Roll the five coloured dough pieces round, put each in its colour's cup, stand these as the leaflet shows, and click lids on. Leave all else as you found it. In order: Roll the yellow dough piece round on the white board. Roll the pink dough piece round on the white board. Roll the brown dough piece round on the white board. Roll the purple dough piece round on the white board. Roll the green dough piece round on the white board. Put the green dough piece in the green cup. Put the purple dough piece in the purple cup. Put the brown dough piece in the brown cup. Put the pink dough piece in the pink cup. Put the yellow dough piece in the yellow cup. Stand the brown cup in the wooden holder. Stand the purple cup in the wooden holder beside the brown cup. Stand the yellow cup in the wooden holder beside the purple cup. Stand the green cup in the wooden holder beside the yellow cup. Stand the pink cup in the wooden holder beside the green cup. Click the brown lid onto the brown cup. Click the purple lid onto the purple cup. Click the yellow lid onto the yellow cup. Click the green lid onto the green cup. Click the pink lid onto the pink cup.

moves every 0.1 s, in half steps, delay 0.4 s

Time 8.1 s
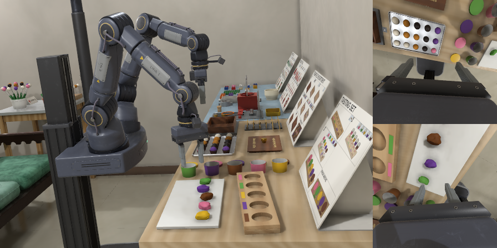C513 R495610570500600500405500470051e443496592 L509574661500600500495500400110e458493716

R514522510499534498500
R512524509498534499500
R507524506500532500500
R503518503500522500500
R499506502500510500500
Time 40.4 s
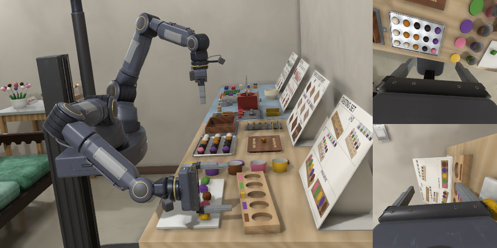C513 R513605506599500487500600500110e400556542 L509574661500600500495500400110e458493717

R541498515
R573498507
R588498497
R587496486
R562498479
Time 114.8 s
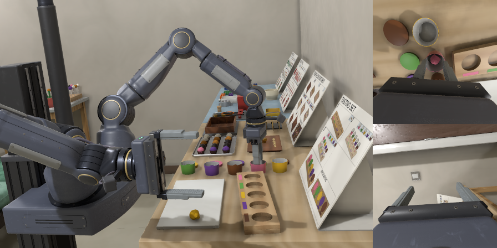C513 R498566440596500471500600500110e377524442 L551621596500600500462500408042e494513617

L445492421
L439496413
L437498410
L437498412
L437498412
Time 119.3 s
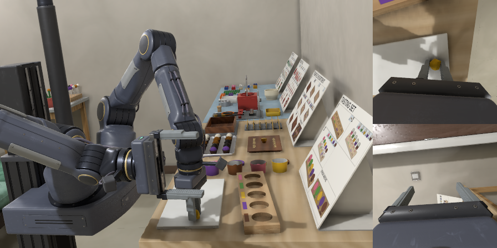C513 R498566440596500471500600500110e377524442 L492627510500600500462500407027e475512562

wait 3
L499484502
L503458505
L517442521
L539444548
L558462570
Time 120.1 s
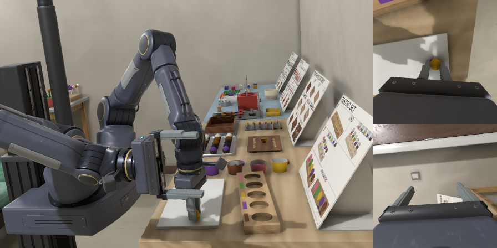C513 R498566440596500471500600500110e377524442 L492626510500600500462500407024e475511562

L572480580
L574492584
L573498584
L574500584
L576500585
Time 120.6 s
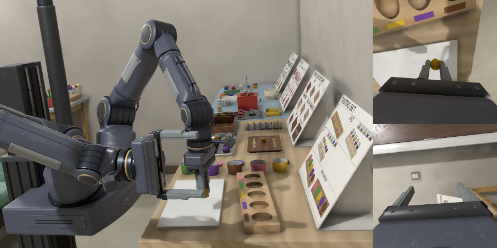C513 R498566440596500471500600500110e378524442 L504615523500600500462500407024e478504576

L574498584
L573498584
L573498584
L573498582
L574500584
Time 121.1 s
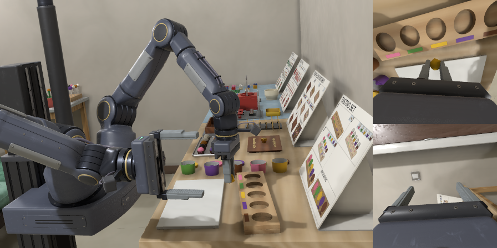C513 R498566440596500471500600500110e377524442 L524614546500600500462500407024e486505591

L574500584
L573500582
L573500582
L571500581
L566498576
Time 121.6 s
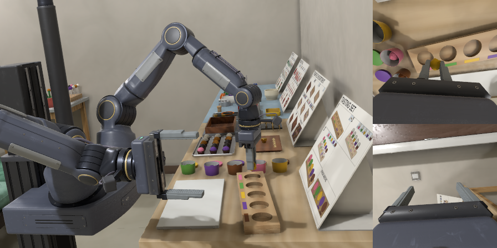C513 R498566440596500471500600500110e377524442 L545614568499600500462500408024e492510603

L559500566
L551504557
L538510543
L525516530
L512516516
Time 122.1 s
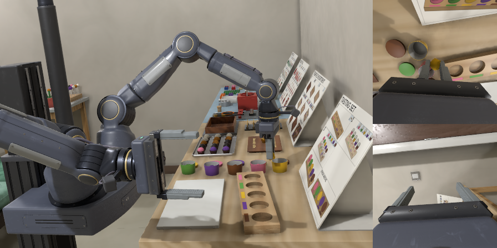C513 R498566440596500471500600500110e377524443 L564615589499600500462500407024e499518612

L504508507
hold
hold
hold
hold
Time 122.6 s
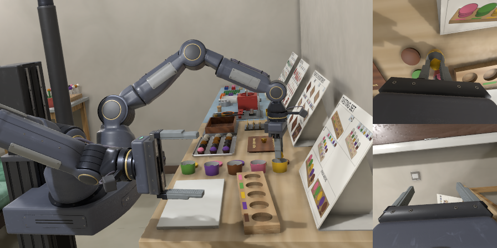C513 R498566440596500471500600500110e377524443 L570618596500600500462500408024e503524614

L498506499
L501512498
L501512498
L500510500
hold
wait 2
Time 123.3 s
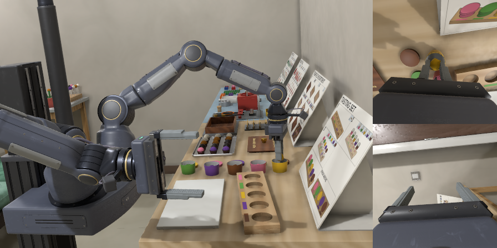C513 R498566440596500471500600500110e377524443 L570620595500600500462500407024e503525613

L498498501498500499540
L498498501498500499540
L499498502500500500540
L500498500500500500540
L498500499500500500540
L498500501
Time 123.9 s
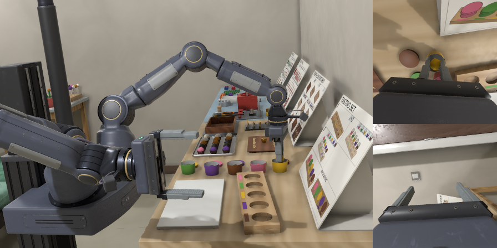C513 R498566440596500471500600500110e377524443 L570621596500600500462499407024e503525614

hold
hold
hold
hold
L493488502
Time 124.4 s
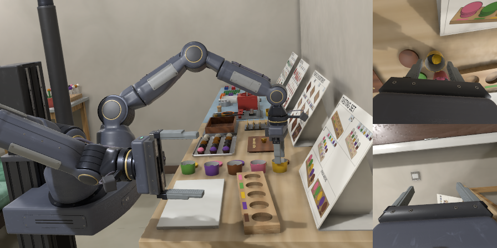C513 R498566440596500471500600500110e377524443 L570621595500600500462500407066e503525614

L485468502
L462460504
L431470508
L410482513
L403492513e447444529
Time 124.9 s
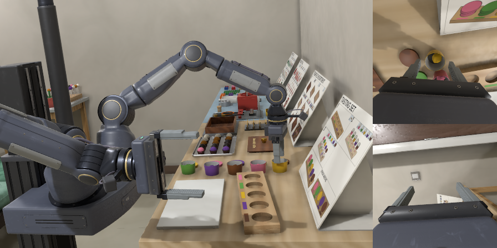C513 R499566440596500471500600500110e377524443 L569618596500600500462500407072e502523614

L406498512
L412500511
L423504508
L436510507500500500500
L452516508
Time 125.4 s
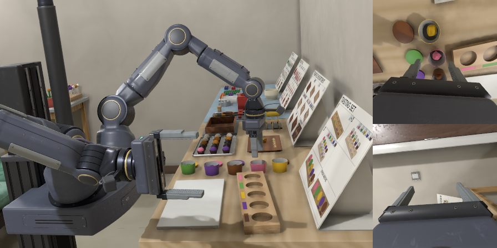C513 R498566440596500471500600500110e377524443 L546614598500600500462500407072e488507620

L470520504
L485518502
L493508502
hold
hold
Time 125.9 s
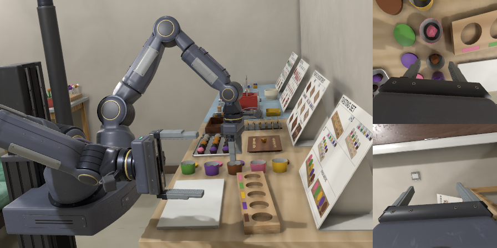C513 R498566440596500471500600500110e377524443 L531617600501600500462500407072e482502622

hold
hold
L499516502
L498530501
L497532503
L497522503
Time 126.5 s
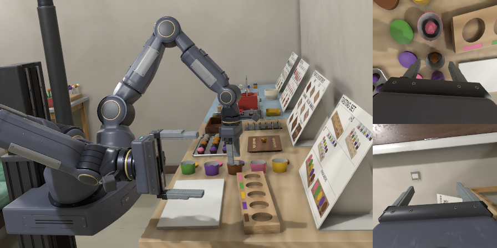C513 R498566440596500471500600500110e377524443 L531619600500600500462500407072e482502622

L498512501
hold
hold
hold
L499498502500500500478
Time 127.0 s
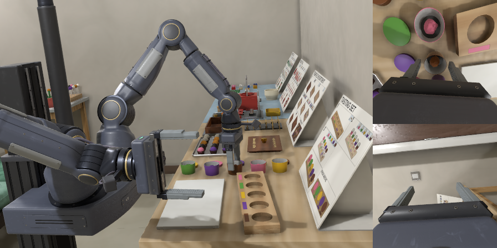C513 R498566440596500471500600500110e377524443 L530625600500600500462500408072e486505621

hold
hold
hold
hold
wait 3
L498486499
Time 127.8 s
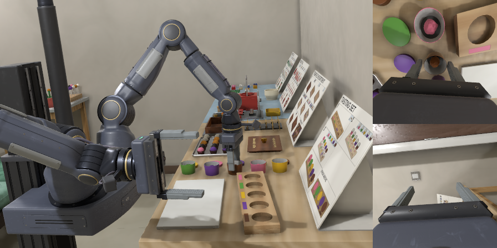C513 R498566440596500471500600500110e377524443 L530625600500600500462500408054e486505621

L498462499
L499438487
L501426467
L502438438
L502460416
L504478402
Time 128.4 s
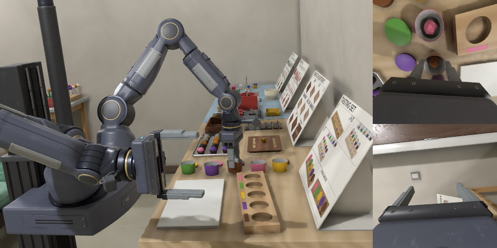C513 R499566440596500471500600500110e377524443 L530620600500600500462500407054e482502622

L503490397
L503498397
L503500397
L503498397
L505498396
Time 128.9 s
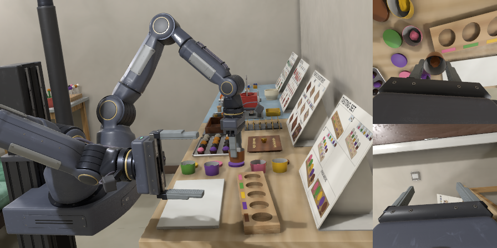C513 R499566440596500471500600500110e377524443 L532608579500600500462500407054e482500611

L504498400
L503498397
L503498397
L505500398
L505500396
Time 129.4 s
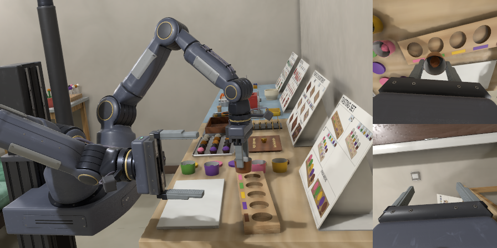C513 R498566440596500471500600500110e377524443 L533608550500600500462500407054e487506594

L504498400
L503498405
L503500412
L503504420
L501510436
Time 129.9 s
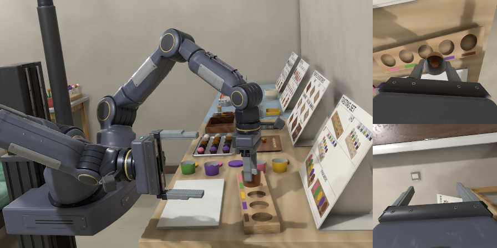C513 R498566440596500471500600500110e377524443 L535608522500600500462500407054e490517574

L501518457
L500524477
L500520492
L500510500
hold
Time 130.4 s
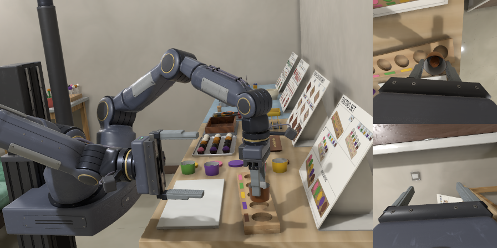C513 R498566440596500471500600500110e377524443 L536610500500600500462500408054e490531559

hold
hold
hold
L498514501
L495530503
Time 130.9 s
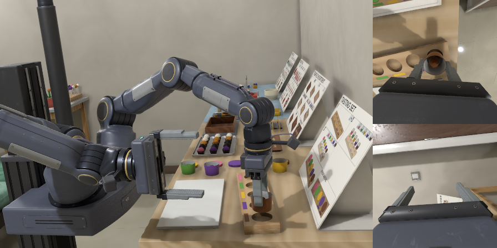C513 R498566440596500471500600500110e377524443 L536613498500600500462500408054e490533558

L495534503
L498526501
L499520502
L499514502
L499506502
hold
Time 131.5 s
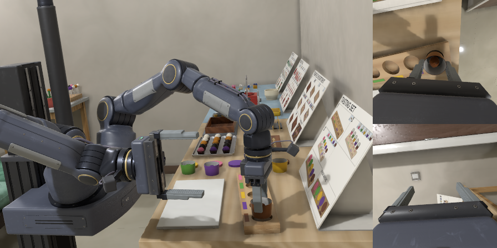C513 R498566440596500471500600500110e377524443 L536619498500600500462500408054e491536557

L497498503
hold
hold
L499498502500500500519
hold
